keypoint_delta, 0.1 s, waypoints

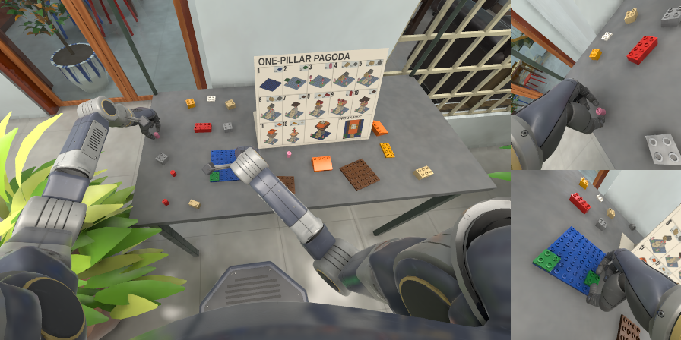R -39 630 374, 1 100 1, -11 -1 99, 12, tips 18 28 106, 18 65 107, 6 44 65, -10 42 58, -21 41 52. L -372 619 528, 0 100 0, -24 0 -97, 12, tips 15 -28 124, 15 -66 125, 6 -44 75, -10 -40 66, -22 -39 60. Base. Camera 644, 0 86 51, 100 0 0

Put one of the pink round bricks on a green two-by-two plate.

R500480502501500492499500500t500500500i500500500m500499505r500499504l500498503 L499500499503501506501500497t500497500i500503500m500500500r500500500l500500500 B500500500
